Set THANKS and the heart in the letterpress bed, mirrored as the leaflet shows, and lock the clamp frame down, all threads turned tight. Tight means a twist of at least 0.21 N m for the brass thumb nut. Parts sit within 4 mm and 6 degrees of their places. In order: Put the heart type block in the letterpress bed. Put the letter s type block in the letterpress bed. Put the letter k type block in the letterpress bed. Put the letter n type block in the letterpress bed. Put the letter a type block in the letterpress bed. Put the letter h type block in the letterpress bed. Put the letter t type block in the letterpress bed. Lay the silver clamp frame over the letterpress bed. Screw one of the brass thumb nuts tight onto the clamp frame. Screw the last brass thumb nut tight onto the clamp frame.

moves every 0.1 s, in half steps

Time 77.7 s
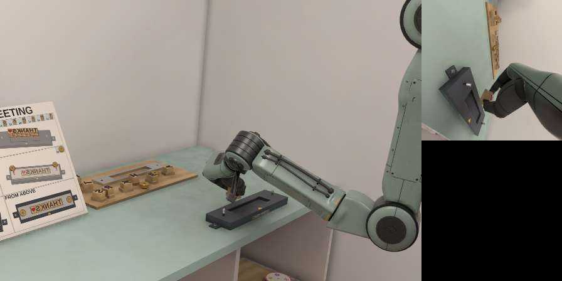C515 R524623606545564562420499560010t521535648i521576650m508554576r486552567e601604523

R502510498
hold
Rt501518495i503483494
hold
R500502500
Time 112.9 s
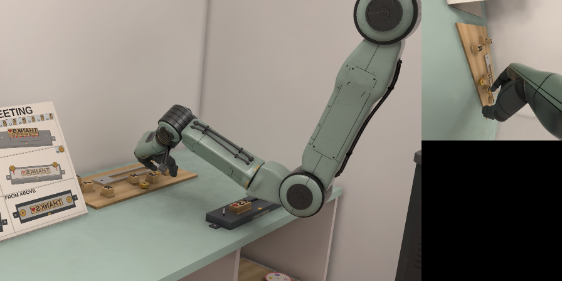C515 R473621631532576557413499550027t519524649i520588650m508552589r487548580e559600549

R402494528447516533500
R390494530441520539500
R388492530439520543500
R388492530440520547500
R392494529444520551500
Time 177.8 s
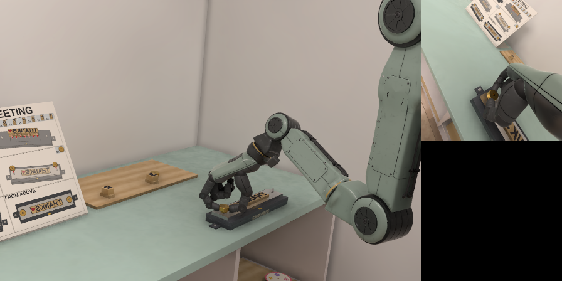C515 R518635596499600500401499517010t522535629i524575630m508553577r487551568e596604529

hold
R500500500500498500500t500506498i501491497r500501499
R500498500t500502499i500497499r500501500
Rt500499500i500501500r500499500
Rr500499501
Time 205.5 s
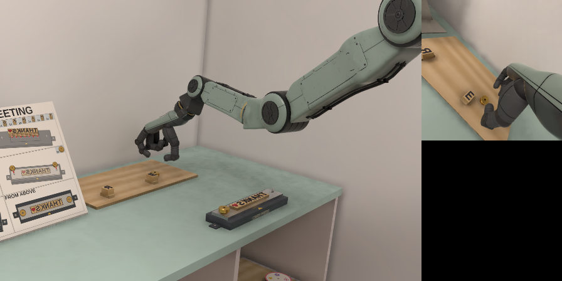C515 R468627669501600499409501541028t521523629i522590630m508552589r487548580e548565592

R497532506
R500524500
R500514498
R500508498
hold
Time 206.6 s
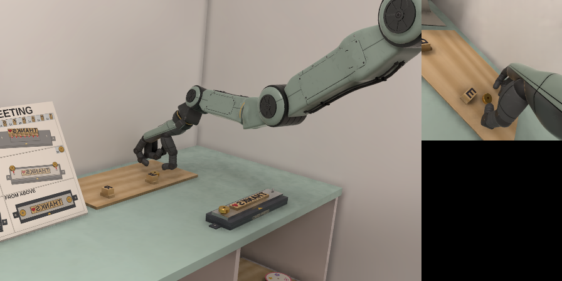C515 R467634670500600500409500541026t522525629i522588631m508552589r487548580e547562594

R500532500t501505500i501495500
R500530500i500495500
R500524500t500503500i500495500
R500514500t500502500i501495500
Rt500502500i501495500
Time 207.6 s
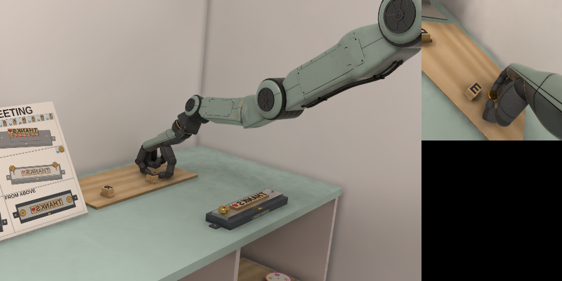C515 R467641670500600500409500541012t522533629i523577631m508552589r487548580e546559596

R500466500t501509496i502489495m500500496
R504454498r500500496
R510452495500498500500t501510496i502489495m500500496r500500497
R531466491500494500500m500500496r500500497
R553480485500488500500m500500496r500500497
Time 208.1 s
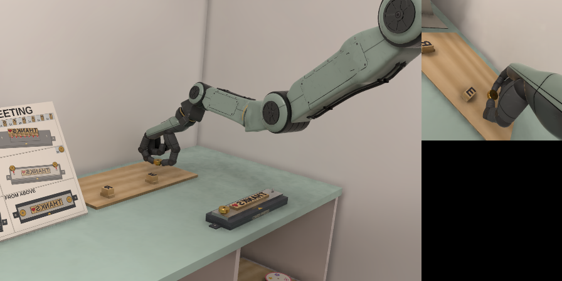C515 R470630669500600501408499539010t522535628i524575630m508552583r487548574e551568591

R578492475498484500500m500500496r500501497
R594496470498482498500
R613502464498478498500i502489496m500500496r500501497
R631502459498472500500
R643502456498470498500
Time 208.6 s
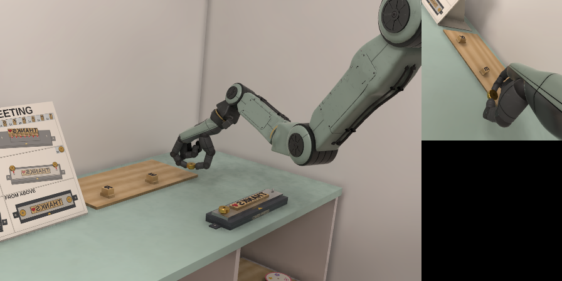C515 R498629660499600501402499521009t522535628i524576631m508552577r487550569e569584582

R647502455498470498500i502488495m500502498r500501498
R647502455496470498500
R645502453496470498500
R635502456496472498500
R621502461496474496500
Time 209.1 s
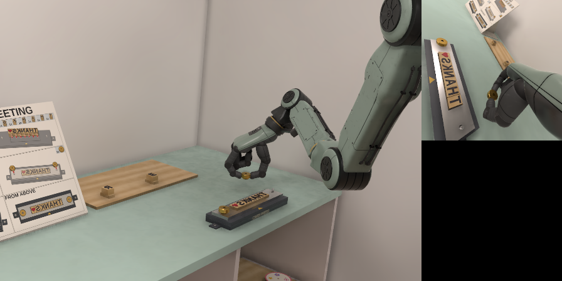C515 R534629648499600502400499496010t522535628i524576631m508554575r487551567e587594572

R596502472498480496500
R567504480498486498500
R539508489496490498500
R518510496
R504510500
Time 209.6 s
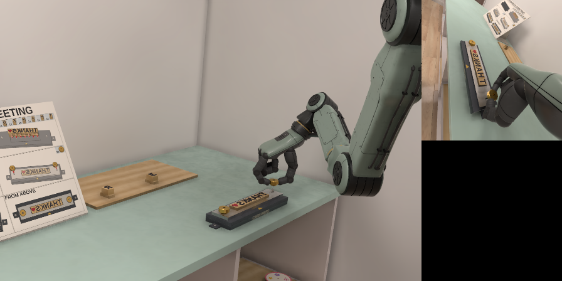C515 R554631642499600500402499482010t522535628i524576631m508554575r487551567e592595570

R500506500500500498500
R500504500
hold
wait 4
R500500498
hold
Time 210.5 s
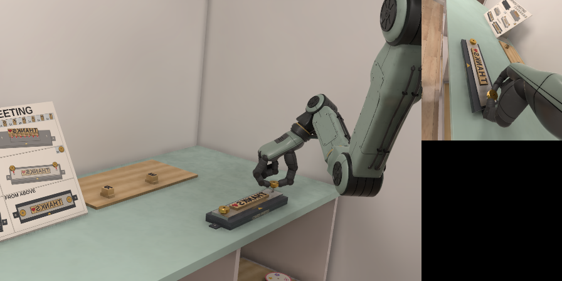C515 R554632642500600500402500482010t522535628i524576631m508554575r487551567e592595570

R500502500
R498504500
R498506500
R500504500
R502502500
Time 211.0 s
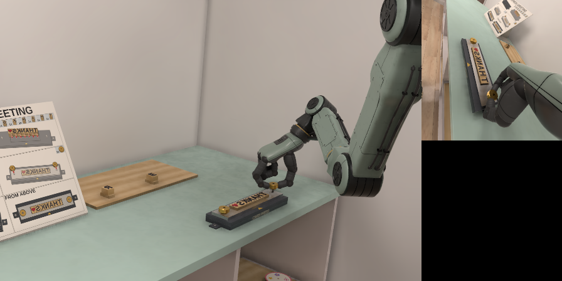C515 R554633642500600500402500482010t522535628i524576631m508554575r487551567e592595570

R502504500
R500506500
R500508500
R500506500500502500500t501508497i502487493r500501500
R500502500500512500500
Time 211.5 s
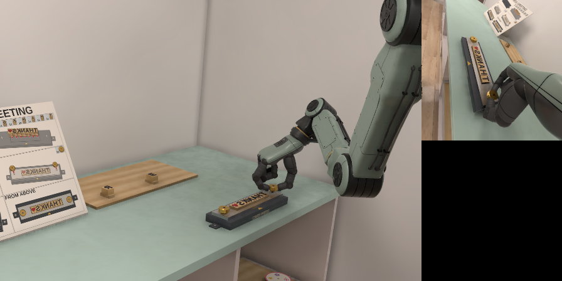C515 R554635642500600500401500484010t522535628i524575631m508554575r487551567e592596569

R502500500500530500500
R502500498500556500500
R502500498502578500500
R502500498502584500500
R502500498502580500500
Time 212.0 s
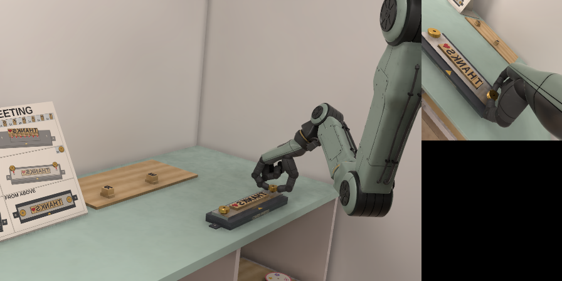C515 R554635642500600500410501544011t522535629i524575630m508554575r487552567e594601554

R502500498502574500500
R502498498502558502500
R502498496502540502500
R500498498502520500500
hold
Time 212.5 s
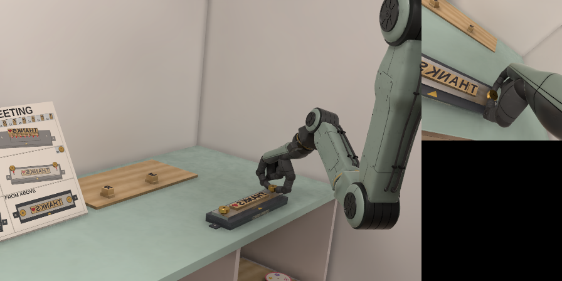C515 R554635642500600500434500576011t522535629i524575630m508554575r487552567e594603542

R500498498500500500500
hold
Rt501507497i502490496
Rt501503499i501496499
Rt500499500i500499500
Ri500500499
Ri500500499
Rt500499499i500500499
R502502498t500497500i499502499
R505502490t500493500i499507499m500499503r500499503
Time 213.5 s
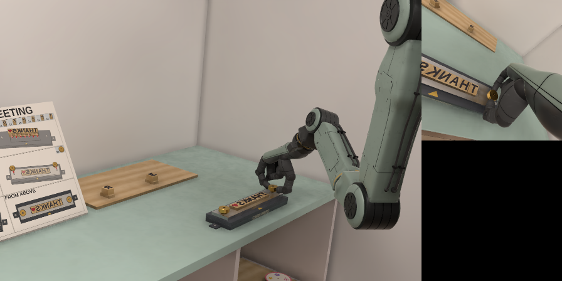C515 R555635642500600500434500575014t522533629i523578630m508554575r487552567e594603541

R512502481i499509500m500499507r500498507
R521500486t500497500i499507500r500497508
R528500500i500503500m500500507r500498508
R532502499i500498499m500500507r500499505
R533502489i500495499r500500503
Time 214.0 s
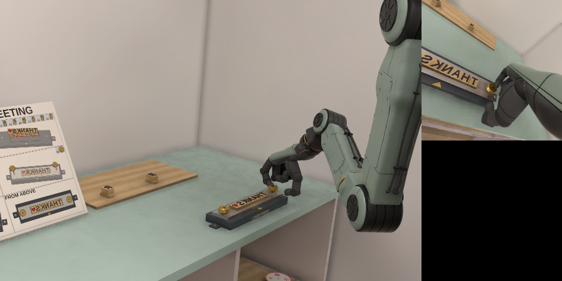C515 R560635640500600500434499576026t522527629i522592631m508553585r487548578e595604539

R530498473t501500500i501493499m500499504r500500502
R523496462i501491499
R506494453i501490498
R486492451i501491498
R465502463
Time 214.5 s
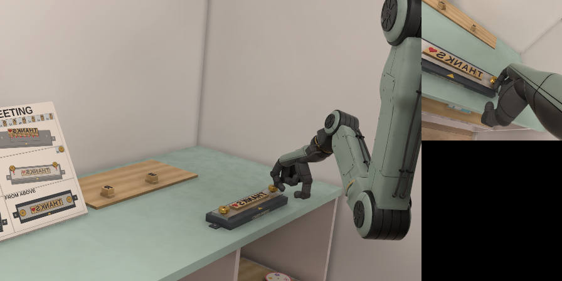C515 R564633631499600501435499576021t522527629i523583629m508552589r487548580e596604530

R452510484
R455512512i500500501
R465510537i500501501
R486504547500500500500i500503501
R508500543
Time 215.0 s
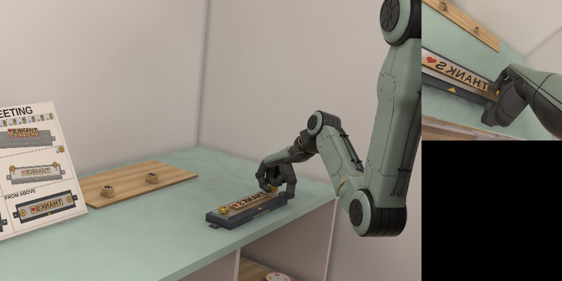C515 R554636635500600500434500575020t523527629i524581629m508552589r487548580e595604535

R525498532i499504501
R536500521
R539500505i499497500
R537500487i499495499
R530498471i500494499
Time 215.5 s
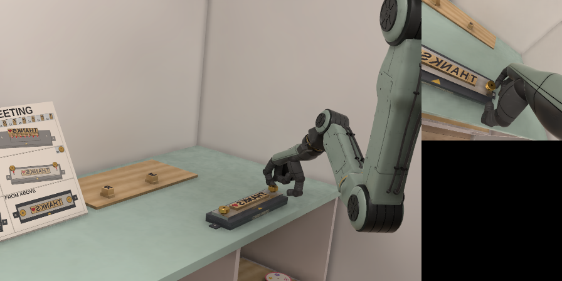C515 R562635640500600500435500576025t522527629i521591632m508552589r487548580e595604538

R521496460i501492498
R506494453i501492498
R488492451i501493497
R467502461i500496499
R452508482
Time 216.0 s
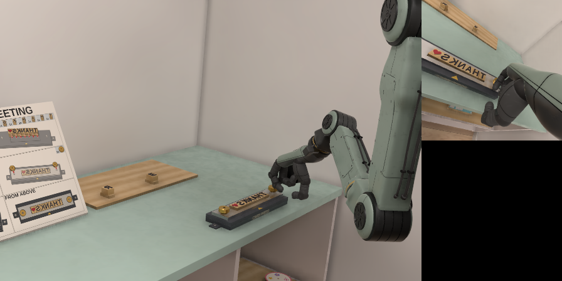C515 R562633630500600501435499576020t523527629i523582629m508552589r487548580e596604529

R455512510i499500500
R467510537i499502501
R488502547i499503501
R508500543i500503501
R525498532i499504501
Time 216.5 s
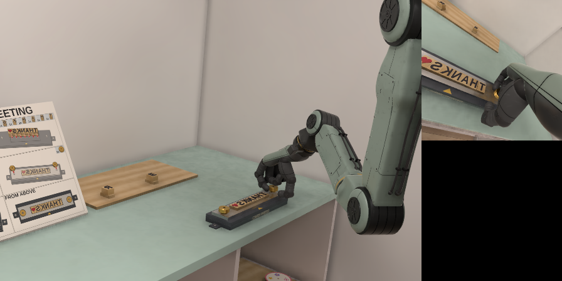C515 R554635637500600500434500575022t523527629i523585630m508552589r487548580e595604538

R538500519
R540500503
R535500487i500495499
R528498472i501494499
R521496460i501492498
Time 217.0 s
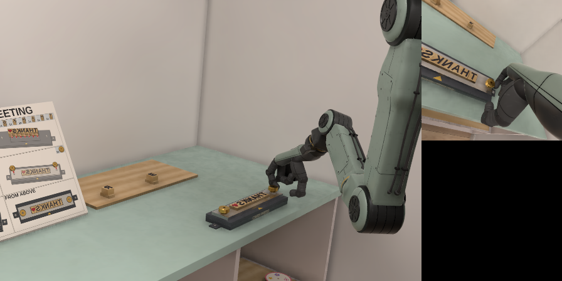C515 R564635638500600501435500576025t523527629i522590632m508552589r487548580e596604537

R506494453i501492498
R488492449i501493498
R467502461
R452508482
R457512510
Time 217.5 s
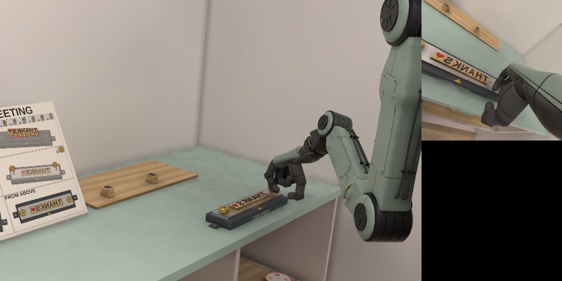C515 R559634629500600501435499576020t523527629i523581629m508552589r487548580e596604529

R469510535i500502501
R488502545i500503501
R508500543i500503501
R525498534i499504501
R536500521i498501500
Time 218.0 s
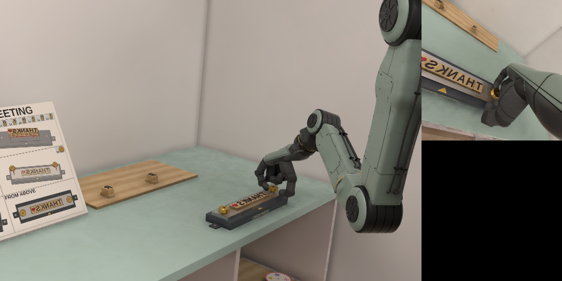C515 R556635639500600500434500575024t523527629i523588631m508552589r487548580e595604539

R538500501
R535500485i500495499
R528498472
R523494460i501492498
R506494451i501492498
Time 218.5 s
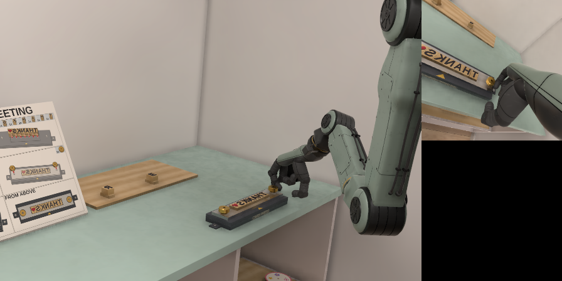C515 R565635637500600500436500576024t523527629i522588631m508552589r487548580e596604535

R488492449i501493498
R469500463
R454508484i500499500
R457510512i499502501
R467508537i499503501
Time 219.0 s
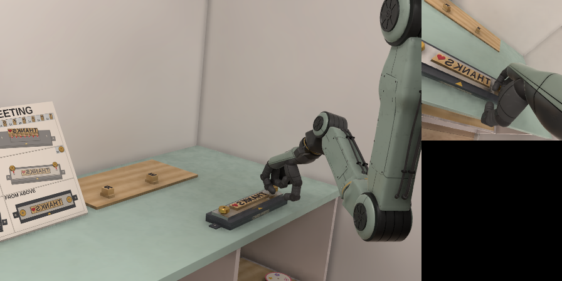C515 R556635630500600500435500576020t523527629i523582630m508552589r487548580e596604530

R488502547
R510500543i500502500
R525498532
R536500519
R538500501
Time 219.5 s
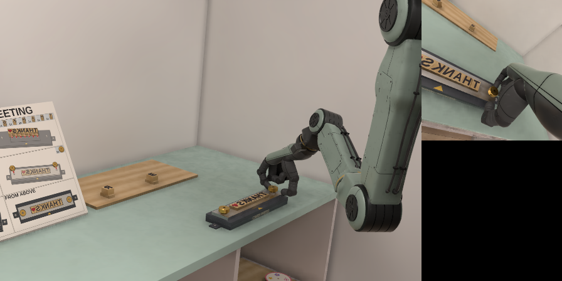C515 R558635640500600500434500575024t523527629i522589631m508552589r487548580e595604539

R535500485i500495499
R530498471i501493499
R523496460i501491498
R506494451i501491498
R492492451i501494498
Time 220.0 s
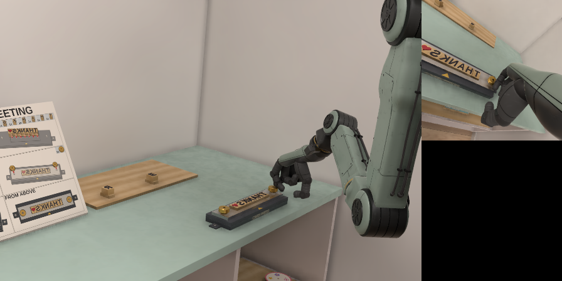C515 R565634634499600501435499576021t523527629i523583630m508552589r487548580e596604532

R491498467
Ri500501500
Ri500503501
hold
R498500498i499503501
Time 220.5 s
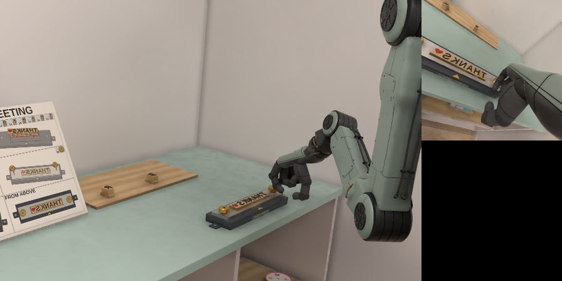C515 R564634630500600500435500576021t523527629i523583630m508552589r487548580e596604529

R478502496i499503501
R457506496
R455510514
R467510537
R488504547
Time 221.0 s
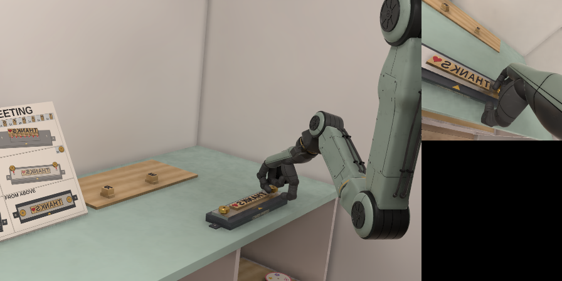C515 R555635633500600500435500576022t523527629i522586631m508552589r487548580e595604533

R508500543i500499500
R525498532
R536498519i500498499
R536500501
R535500485i501494498
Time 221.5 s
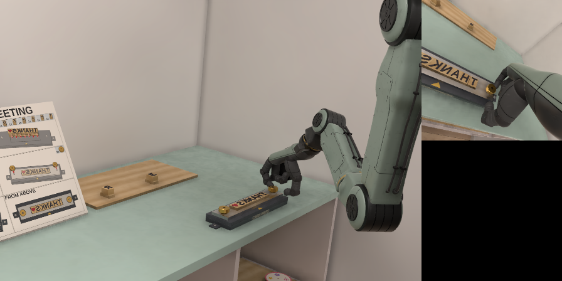C515 R560635640500600500435500576025t523527629i522590632m508552589r487548580e595604539

R530498471i501492498
R523496460i501491498
R506494451i501491497
R490494451
R469500465
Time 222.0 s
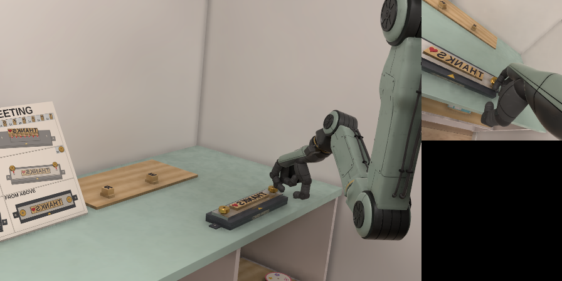C515 R564634631500600501435499576020t523527629i523581629m508552589r487548580e596604530

R454506484i500502501
R457508514i499504502
R469506537
R488502545
R508500543i500501500
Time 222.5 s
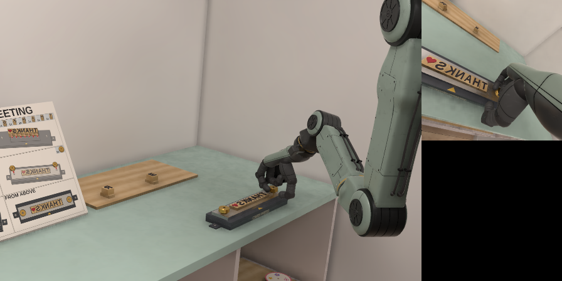C515 R554635635500600500434500575021t523527629i523584630m508552589r487548580e595604535

R525500532
R536500519
R538500503
R537500487i500495499
R530498471i501493498
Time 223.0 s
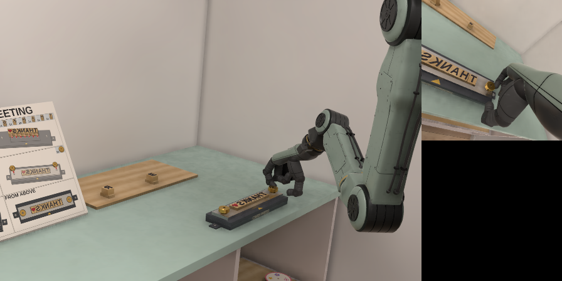C515 R562635640500600500435500576025t523527629i522590632m508552589r487548580e595604538

R521496460i501492498
R506494451i501492498
R490494451i501495499
R471500464
R455506486i500502501
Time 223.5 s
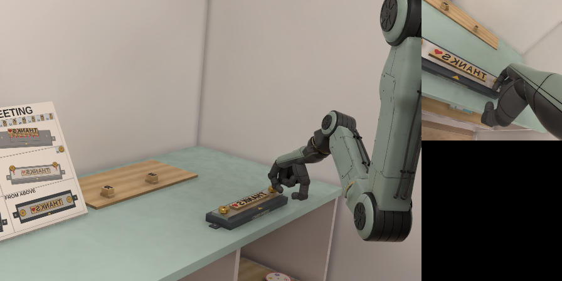C515 R562634629500600501435499576020t523527629i523581629m508552589r487548580e596604529

R457508514i499504501
R467506535
R488504545
R510500543
R525498532
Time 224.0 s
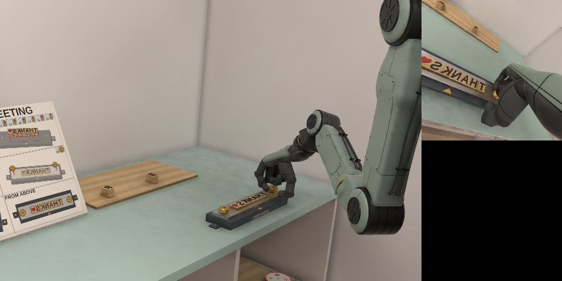C515 R555635637500600500434500575023t523527629i523586631m508552589r487548580e595604537

R536500519
R538500503i500496499
R535500487i501494499
R530498471i501493498
R523496460i501492498
